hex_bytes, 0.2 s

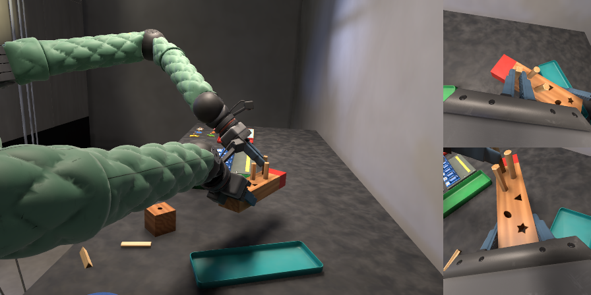R 60 320 756, 47 61 64, 80 1 -60, 60. L 120 260 873, 73 65 -22, -29 0 -96, 11. Camera 437, 1 25 97, 100 -4 0

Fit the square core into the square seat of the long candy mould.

8008008008008008008C07C67FA834800800800EA0
